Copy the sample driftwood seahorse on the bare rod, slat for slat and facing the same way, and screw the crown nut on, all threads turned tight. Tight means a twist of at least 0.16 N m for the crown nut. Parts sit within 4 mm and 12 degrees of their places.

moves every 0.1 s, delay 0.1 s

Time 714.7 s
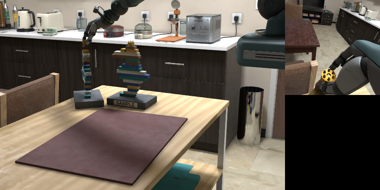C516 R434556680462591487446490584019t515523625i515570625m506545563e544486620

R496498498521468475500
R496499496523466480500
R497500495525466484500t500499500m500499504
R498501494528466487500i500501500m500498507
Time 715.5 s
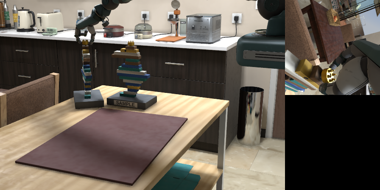C516 R434556679488583554401490493020t515522625i515571625m506543572e542484616

R503502496523486502500
Rm500500501
R500501501
hold
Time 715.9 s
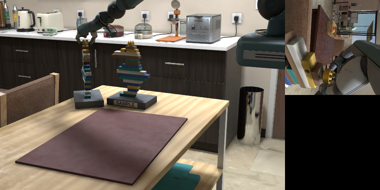C516 R434557679479570568403491479021t515522625i515572625m506543574e543480615

hold
hold
Rt501506500i500496500
hold
Rt500506500i500496500
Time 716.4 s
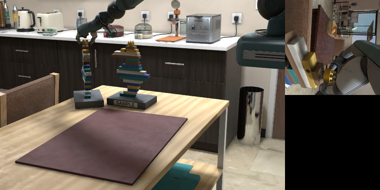C516 R434557679479571568403491479017t515524625i515570625m506543574e542480615

Rt500505500i500496500
Rt500502499i500498500
Rt501508498i501493498m500500498
Rt501514496i502487496m500500497
Rt501516496i502486496m500500497
R499499501491505499500i501486496m500500497
R497497504476515498500m500500497
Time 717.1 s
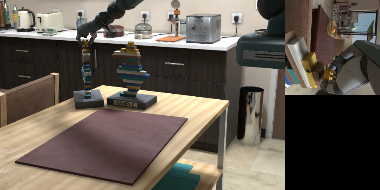C516 R434557679479571567403491479012t515528624i516567625m506543571e542480615

R497496505466523499500m500500497
R498496506465528502500t502516495m500500497
R499497506467532506500
R500498506470533509500t503516495m500500497
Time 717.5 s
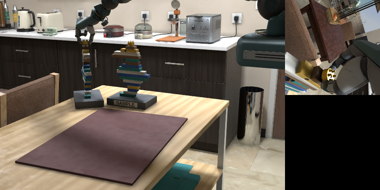C516 R434556680497596529403490521012t515528624i515566625m507544567e540494619

R501499505473534513500
R503500505475535517500
R504500504477534521500m500501498
R504501502479532525500
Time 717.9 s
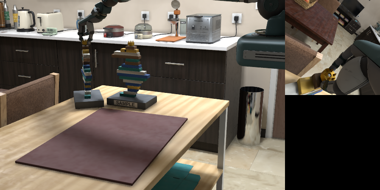C516 R434556680481598493429491569012t515528624i515566625m507544565e542491620

R505502502481530530500
R506504501484527534500
R505503501488519528500
R503501501494508514500
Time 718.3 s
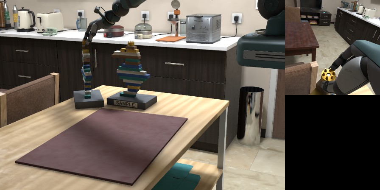C516 R435557680436575486468491594012t514528624i515566625m507545563e546480620

R501500501
hold
hold
R500500501501499499500t502508498i501494498
R499499501502498496500t499500500i500499500
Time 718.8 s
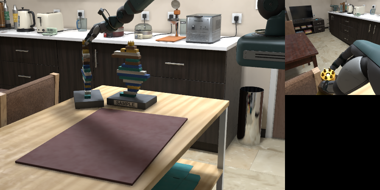C516 R435557680431571486472491596012t514528624i515565625m507545563e546480620

R497498501505492486500t500498500i500502500
R495497501510484476500t500496500i500504500
R495497500514478472500i500504500
R495497499516474473500i500502500
